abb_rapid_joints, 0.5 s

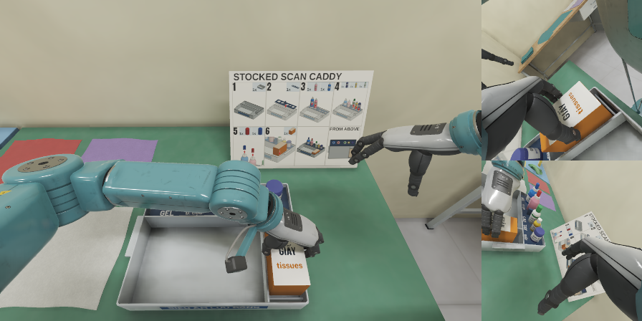R joints 87 83 -81 125 91 -54 -4, 409 -286 223, 0 -1 -100, 70 71 -1, 96, tips 15 -12 123, 21 106 124, 4 106 126. L joints 69 14 -88 114 59 -60 10, 294 -98 117, 0 0 -100, -1 100 0, 63, tips 16 -4 124, 21 -82 125, 4 -82 125. Torso joints 344. Base. Head 0 49. Camera 134 0 578, 66 0 -75, 0 -100 0
T_ROB_R: MoveAbsJ [86.6,82.6,-81.4,125.0,91.1,-53.7,-4.0], vmax, fine, tool0;
T_ROB_R: g_MoveTo 96.0;
T_ROB_R: Set_thumb [15.4,-12.4,122.9];
T_ROB_R: Set_index [21.0,105.6,124.2];
T_ROB_R: Set_middle [3.8,106.5,125.6];
T_ROB_L: MoveAbsJ [69.5,13.9,-87.7,114.4,59.1,-60.2,10.4], vmax, fine, tool0;
T_ROB_L: g_MoveTo 63.2;
T_ROB_L: Set_thumb [15.6,-3.9,124.5];
T_ROB_L: Set_index [21.2,-81.7,125.4];
T_ROB_L: Set_middle [3.9,-82.4,125.4];
Set_torso [344.4];
Set_base [0.0,0.0,0.0];
Set_head [0.0,48.8];

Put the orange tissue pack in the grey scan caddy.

T_ROB_R: Set_thumb [15.4,-12.5,123.3];
T_ROB_R: Set_index [21.3,105.6,124.8];
T_ROB_R: Set_middle [3.8,106.7,125.6];
T_ROB_L: MoveAbsJ [68.2,14.0,-88.7,113.4,57.8,-59.0,9.6], vmax, fine, tool0;
T_ROB_L: g_MoveTo 48.2;
T_ROB_L: Set_thumb [15.3,-12.9,124.6];
T_ROB_L: Set_index [21.0,-76.4,124.5];
T_ROB_L: Set_middle [4.0,-79.2,124.3];
Set_base [0.0,0.2,0.0];
Set_head [-0.2,48.7];
